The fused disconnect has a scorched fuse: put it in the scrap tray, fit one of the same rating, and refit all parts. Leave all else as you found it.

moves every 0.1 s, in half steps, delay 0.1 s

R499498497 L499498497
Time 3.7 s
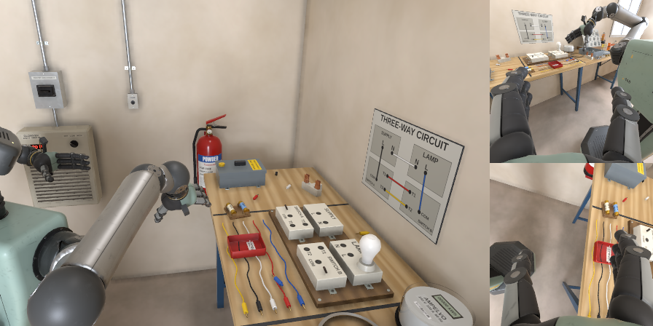C522 R462625469494573568588471538126t500425645i523574647m500574647r477574647e443595345 L350626528590507457457504410126t500576645i523426647m500426647r477426647e245666511

Li500498499r500498499
Li500490495r500490495
Li500486493r500486493
Li500480489r500480489
Li500485491r500485491
Li500487491r500487491
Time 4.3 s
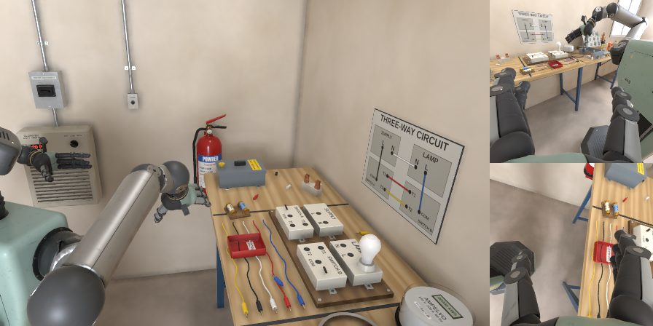C522 R462625469494573568588471539126t500425645i523574647m500574647r477574647e443595345 L350626528590507457457504410126t500576645i523407637m500426647r477407637e245666511

Li500491493r500491493
hold
Li500497497r500497497
R501496498 L501494498
R501486498e502486501 L501484498i500499499r500499499e500486500
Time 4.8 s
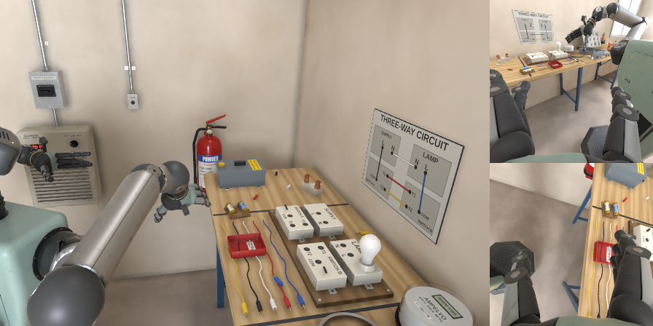C522 R462625469494573568588471539126t500425645i523574647m500574647r477574647e443595345 L350625528590507457457504410126t500576645i523399631m500426647r477399631e245666511

R499470497e502470501 L499472497i500498498r500498498e498470499
R499456497e500458500 L499458497e500458500
R499448497e499454502 L499448497i500497497r500497497e503454503
R501448498e499454502 L499448497e503454503
R501456498e502458501 L501456498i500496496r500496496e502458501
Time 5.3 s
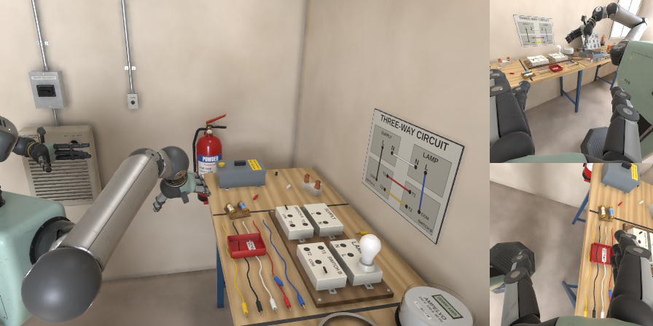C522 R462614469494573568588471539126t500425645i523574647m500574647r477574647e443584345 L350614528590507457457504410126t500576645i523400632m500426647r477400632e246656511

R499458497e502458501 L501456498e502458501
R499458497e500458500 L499456497i500497498r500497498e500458500
R499458497e500458500 L499458497e498458499
R499458497e500458500 L499458497e500458500
R501456498e502458501 L499456497e502458501
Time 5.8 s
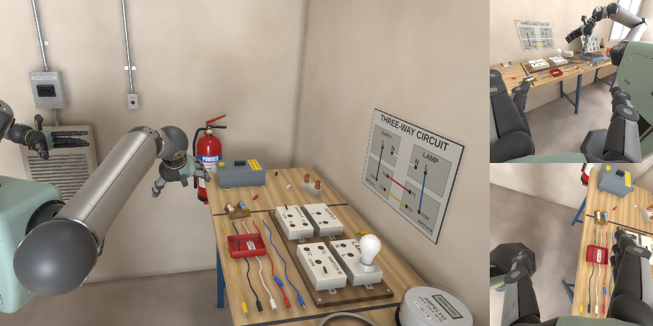C522 R462603469494573568588471539126t500425645i523574647m500574647r477574647e443575345 L350604528590507457457504410126t500576645i523398630m500426647r477398630e246647511

R501458498e502458501 L501456498e500458500
R499460497e500458500 L501460498e500458500
R499468497e500460500 L499466497e497462497
R499478497e503470499 L499478497e498472495
hold
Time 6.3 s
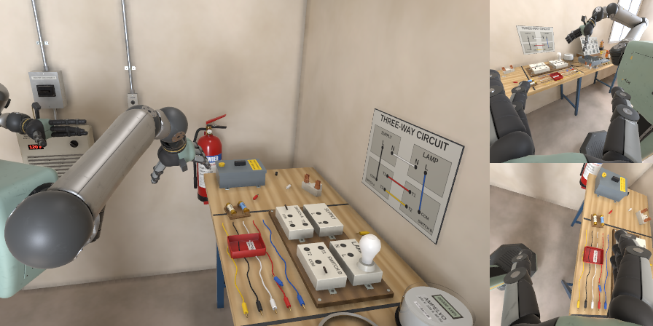C522 R462593469494573568588471539126t500425645i523574647m500574647r477574647e443563345 L350594528590507457457504410126t500576645i523398629m500426647r477398629e245634511

hold
hold
hold
hold
R497500503t500502500i500498500m500498500r500498500e511504504 L497490503543498492500t500497500m500503500
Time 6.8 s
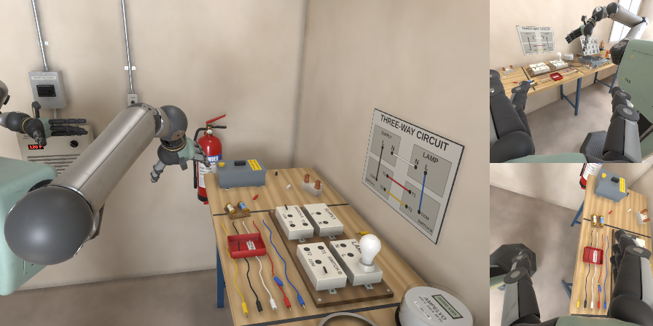C522 R462593469494573568588471539126t500425645i523574647m500574647r477574647e443563345 L350594528590507457457504410126t500576645i523398629m500426647r477398629e245634511

R494500506t500506500i500494500m500494500r500494500e519506507 L495482507584498483500t500494500m500506500
R494500504t500509500i500491500m500491500r500491500e515504505 L495478509601500483500t500491500m500509500
Rt500511500i500490500m500490500r500490500 L495478509602504487500t500490500m500510500
Rt500510499i500490499m500490499r500490499 L495478509604508488500t500490500m500511500
Rt500508500i500489500m500489500r500489500 L497480509603512491500t500492500m500511500
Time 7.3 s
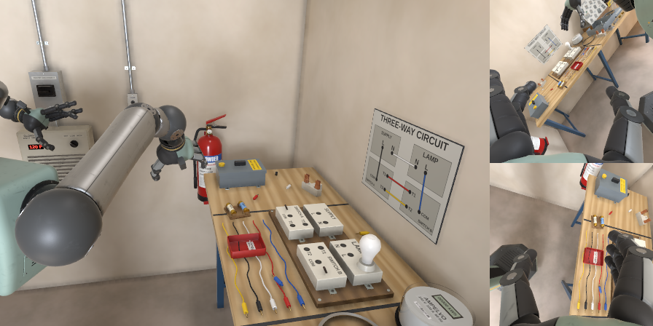C522 R461593470494573568588471539107t500437645i523561647m500561647r477561647e446564345 L349589531592527471461577449107t500564646i523398629m500439647r477398629e239618512

Rt500506500i500489500m500489500r500489500 L497480509601518495500t500493500m500511500
Rt500506500i500489500m500489500r500489500 L497478509603522498500t500494500m500511500
Rt500506500i500489500m500489500r500489500 L497478509601524502500t500494499m500511500e497434501
Rt500507499i500489500m500489500r500489500 L495480509598528505500t500493499m500511500e493426491
Rt500508499i500488500m500488500r500488500 L495480507594532510500t500492499m500511500e495428496
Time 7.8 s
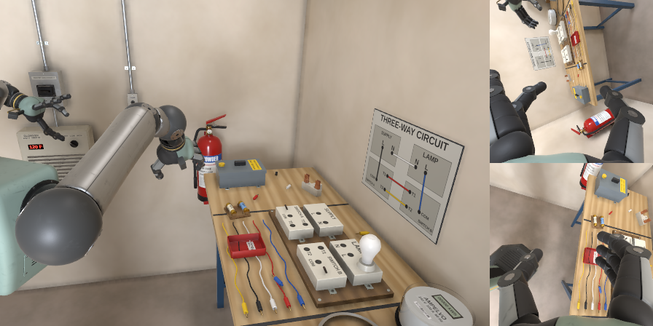C522 R461593470494573568588471539085t500444646i523546647m500546647r477546647e446563346 L349585534588546486460586531084t500556645i523398629m500454647r477398629e239604513

Rt500509500i500488500m500488500r500488500 L497480508589532512500t500492500m500512500e499426491
Rt500510500i500488500m500488500r500488500 L499480508586536513500t500491500m500512500e501428490
R501500498t500510500i500494500m500494500r500494500 L497480509588540516500t500491500m500512500e505428487
Rt500510500i500495500m500495500r500495500 L497478508588544520500t500491500m500512500e505420480
Rt500510500i500496500m500496500r500496500 L497478508589546525500t500491500m500506500e504414472
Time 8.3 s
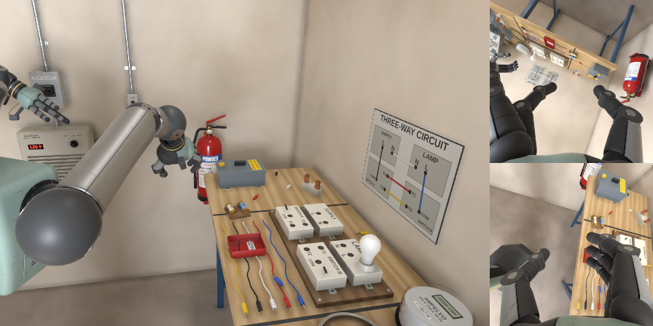C522 R461593470494573568588471539058t500456645i523532647m500532647r477532647e446563345 L348581538578562502477527594056t500544645i523398629m500470647r477398629e238585510

Rt500511500 L497480508585550530500t500490500m500506500e509414469
Rt500502500 L497480508582552533500t500489500e516416467
Rt500511498i500493499m500493499r500493499 L499478508580556537500t500488500e519416464
Rt500502500i500499500m500499500r500499500 L499480508577558540500t500488500e523420464
Rt500505500 L497480508573560545500t500494499i500501501m500509497r500501501e531428473
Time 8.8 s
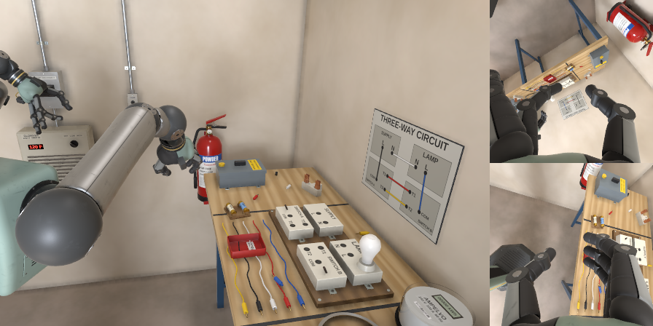C522 R461593470494573568588471539041t500468645i523526647m500526647r477526647e446563346 L347577541563575520529454584035t500531645i523398629m500478647r477398629e241563502

L497480508570560548500t500499500i500499500m500500499r500499500e537436479
Ri500502500m500502500r500502500 L499480508565564550500t500498500m500499500e538434471
L499482508560564553500t500497500m500496501e539434463
L497480508557566556500t500497500e542438464
L497480508554566559500e547444470
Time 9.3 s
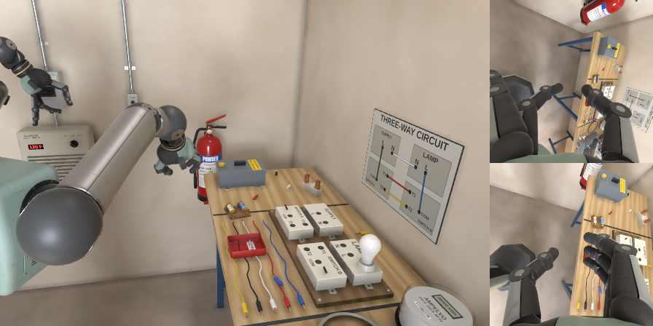C522 R461593470494573568588471539040t500470645i523528647m500528647r477528647e446563346 L347572544543583536585450515028t500525645i523398630m500479646r477398630e251544494

L499480510548568561500e551448469
L499482510543566564500e551444457
L498488506528546546500e536456458
L498492499514520520500e515480476
L497498497503504503500
